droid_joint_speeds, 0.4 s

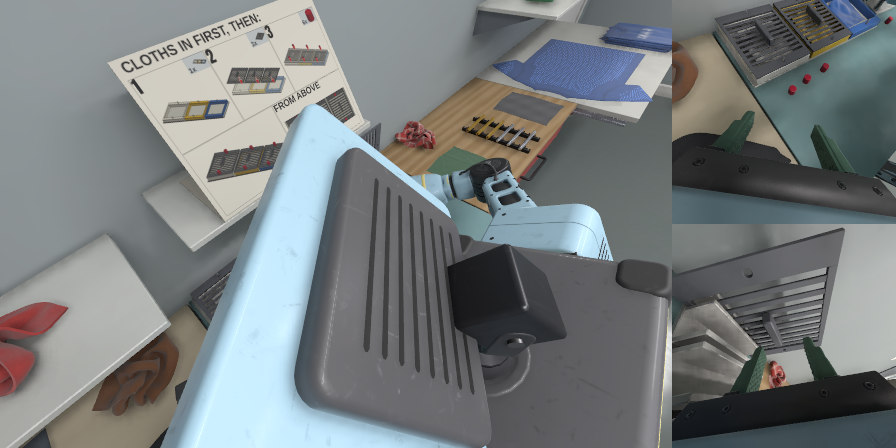R joints 77 65 -83 91 -25 -74 27, 600 -576 117, 73 -68 1, -2 0 100, 52. L joints 93 77 -76 136 77 -48 9, 425 213 154, 40 -53 -75, -79 -61 1, 79. Torso joints 435. Base. Camera 130 160 821, 44 -48 -76, -80 -59 -9

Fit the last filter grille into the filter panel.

[0.01, -0.04, 0.01, -0.11, -0.01, 0.07, 0.03, 0.52, 0.00, 0.00, 0.00, 0.00, 0.00, 0.00, 0.00, 0.28, 0.000, 0.000, 0.000, 0.000]
